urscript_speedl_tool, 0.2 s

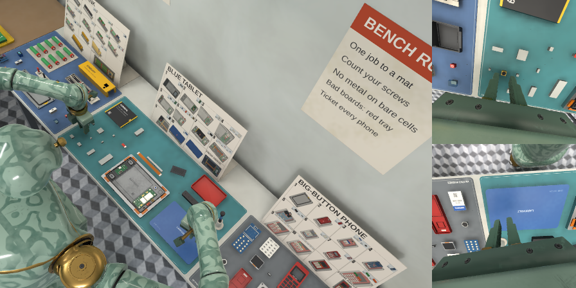R 110 1196 372, 0 100 0, -83 0 56, 13. L -352 1238 814, 0 100 0, 72 0 -69, 22. Base. Camera 1282, 13 84 53, 99 -15 0

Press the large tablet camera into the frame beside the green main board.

speedl(in_tool([0.000, 0.000, 0.000, 0.00, 0.00, 0.00]), a=5) # right
rq_move(224) # right
speedl(in_tool([0.008, -0.003, 0.062, 0.00, 0.00, 0.04]), a=5) # left
rq_move(203) # left
set_base([0.000, 0.000, 0.00])
